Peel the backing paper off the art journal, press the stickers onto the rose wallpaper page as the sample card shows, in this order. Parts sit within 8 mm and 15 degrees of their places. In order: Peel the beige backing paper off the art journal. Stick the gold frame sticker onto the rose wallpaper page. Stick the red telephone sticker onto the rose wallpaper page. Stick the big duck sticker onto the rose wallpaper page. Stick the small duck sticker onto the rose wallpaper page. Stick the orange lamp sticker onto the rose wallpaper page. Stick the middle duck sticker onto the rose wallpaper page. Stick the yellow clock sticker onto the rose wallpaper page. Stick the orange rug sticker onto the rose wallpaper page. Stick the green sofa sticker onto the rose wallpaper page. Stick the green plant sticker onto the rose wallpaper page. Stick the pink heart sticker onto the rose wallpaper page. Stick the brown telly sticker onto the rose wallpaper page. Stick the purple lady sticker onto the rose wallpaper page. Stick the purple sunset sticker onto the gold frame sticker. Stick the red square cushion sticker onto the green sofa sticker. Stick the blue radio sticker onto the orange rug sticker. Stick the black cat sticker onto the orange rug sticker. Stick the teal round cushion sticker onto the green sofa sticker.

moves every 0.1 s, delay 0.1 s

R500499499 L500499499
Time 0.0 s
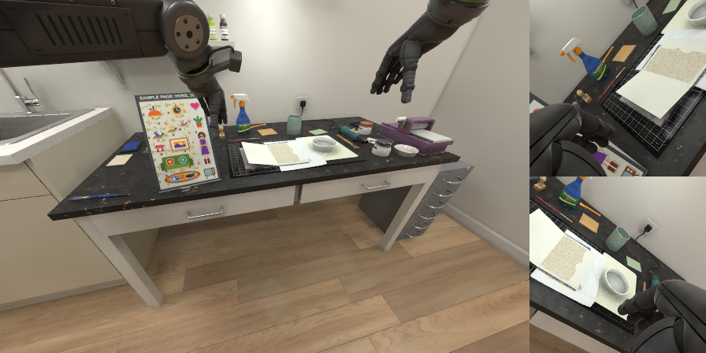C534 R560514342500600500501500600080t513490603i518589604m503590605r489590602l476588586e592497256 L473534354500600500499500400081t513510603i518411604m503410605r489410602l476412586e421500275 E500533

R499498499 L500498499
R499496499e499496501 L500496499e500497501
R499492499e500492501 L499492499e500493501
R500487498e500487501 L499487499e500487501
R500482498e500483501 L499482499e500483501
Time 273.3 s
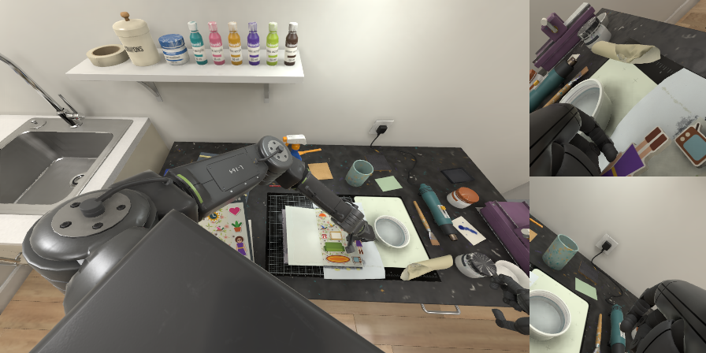C555 R623617251508595529524470592022t514515590i514563592m506537562r492534555l482533550e584583149 L583665295501600500400501503012t515478591i515445591m506462553r492464547l482465543e500581318 E531554

L498506503
L498511506500500501500e499510495
L498514508e497515493
L498515507e496516493
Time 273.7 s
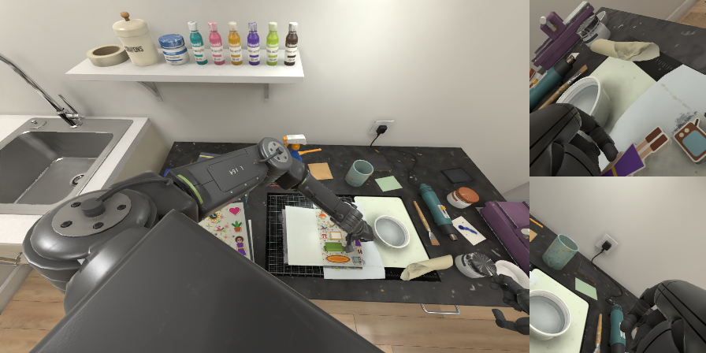C555 R623617251507595529524470592022t514515590i514563592m506537562r492534555l482533550e584583149 L583667296500600500400500503012t515478591i515445591m506462553r492464547l482465543e500582318 E531554

L498514505501500500500e496515493
L498511503e497513493
L498508501t500497499i500505498e497511494
Lt500499499i500502499
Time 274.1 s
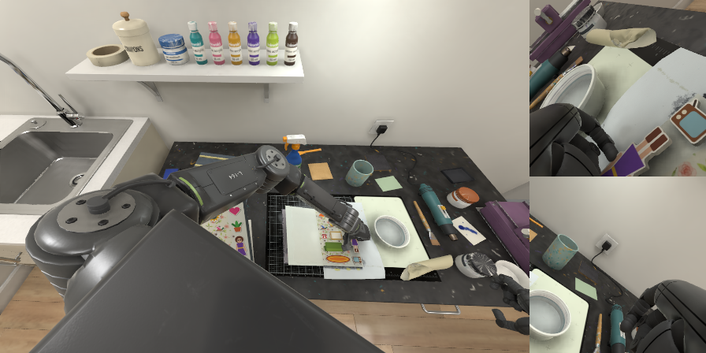C555 R623617251507595529524470592022t514515590i514563592m506537562r492534555l482533550e584582149 L583672298500600500400500503012t515478591i515445591m506462553r492464547l482465543e499588315 E531554

L498503499t500501500i500499500
hold
L499500500t499502500i500499500
Lt500503500i500498500
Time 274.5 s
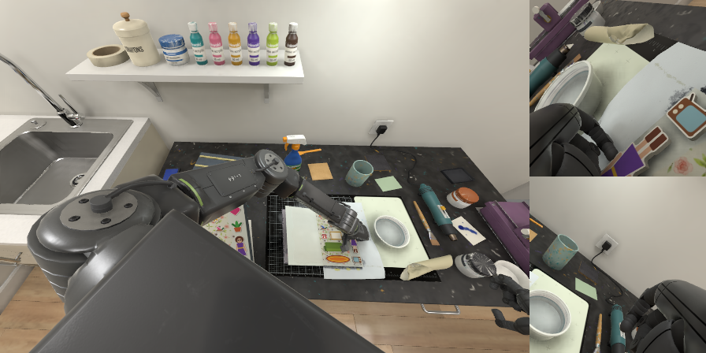C555 R623617251507595529524470592022t514515590i514563592m506537562r492534555l482533550e584583149 L583673298500600501400500503014t515479591i515443592m506462553r492464547l482465543e498589315 E531554

Lt500504500i500497500
Lt500504500i500497500
hold
hold
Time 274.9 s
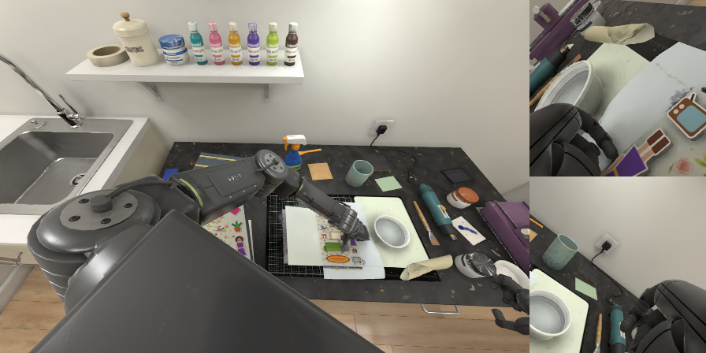C555 R623617251507595529524470592022t514515590i514563592m506537562r492534555l482533550e584583149 L583673298500600501400500503018t514482591i515441591m506462553r492464547l482465543e498589315 E531554

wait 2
L498499500
L498496500
L499493500t499498500i499503500m500502509r500502508l501502507
L499492499t500492500i499505500
L499492499t501490500i500505500
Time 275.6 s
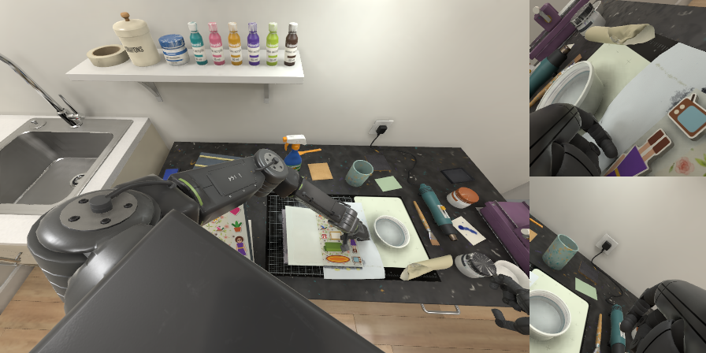C555 R623617251507595529524470592022t514515590i514563592m506537562r492534555l482533550e584583149 L583672298500600501400500503018t514483591i514441591m506464558r492466551l482466546e498588315 E531554

Lt501496500i501505500
Lt500499500
L499499500
L499501500t500498500i500501500
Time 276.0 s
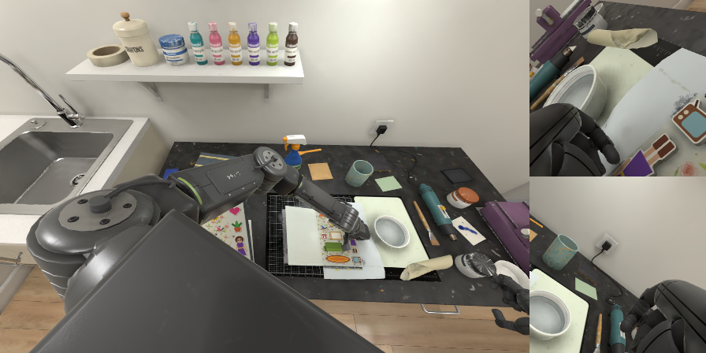C555 R623617251507595529524470592022t514515590i514563592m506537562r492534555l482533550e584583149 L583671298500600501400500503008t515476591i515447591m506464562r492466555l482467550e498588316 E531554

L499503499
L498505499t500499499i500503499
L498507500t500499500i500501500
L499508500t500499499i500501499
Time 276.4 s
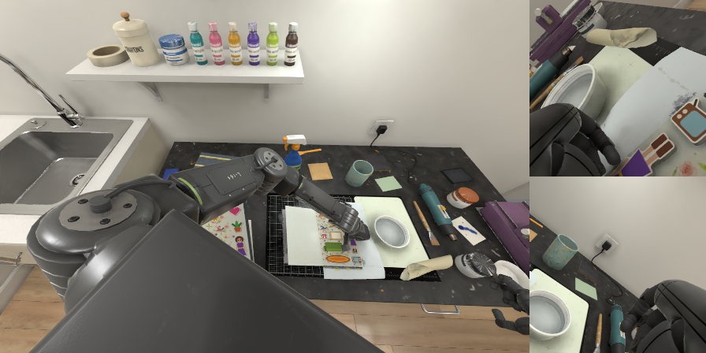C555 R623617251507595529524470592022t514515590i514563592m506537562r492534555l482533550e584583149 L583672298500600501400500503006t514475590i515449591m506464562r492466555l482467550e498589315 E531554

Lt501496499i501503499m500500499r500500499l500500499
Lt501494498i501505498m500500497r500500497l500500498
hold
Lm500500497l500500498
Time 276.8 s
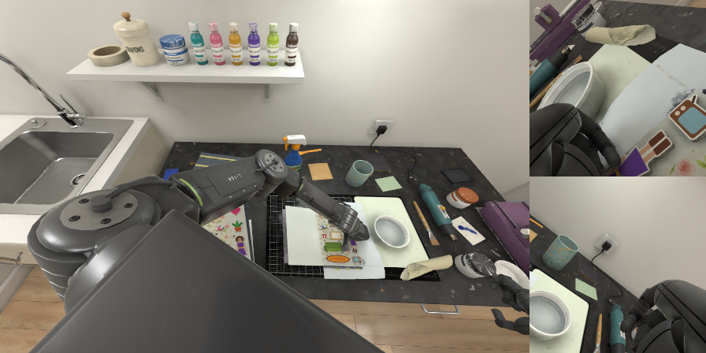C555 R623617251508595529524470592022t514515590i514563592m506537562r492534555l482533550e585583149 L583673298500600501400500503000t515470588i516452589m506464560r492466553l482467548e499589315 E531554

Li500501501m500500497r500500498l501500498
Lt500501501i500499502r500500498
Re501505500 L497502499t499502502i499498503m500500497r500500498l500500498e499504502
L497498499i499497503m500499499r500499498
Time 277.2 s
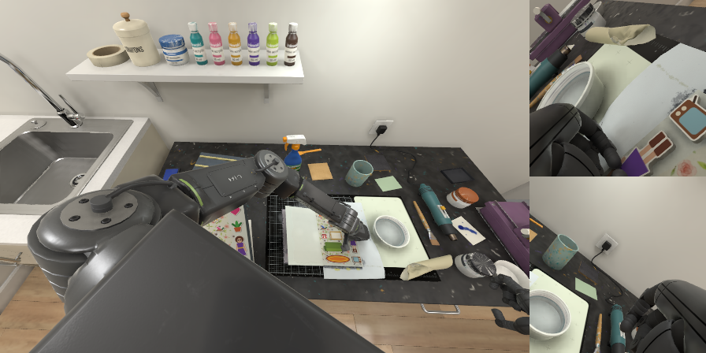C555 R623617251507595529524470592022t514515590i514563592m506537562r492534555l482533550e584583149 L583673298500600501400500503000t515468588i516453588m506464557r492466551l483467546e499589315 E531554

L497491500t500503502m500499500r500499500l500499500
L497477501i499497502m500500502l500500501
L495464504500499500500t500502501m500500502
L485459514500495500500t500503501i500497501m500500503r500500502l500500501
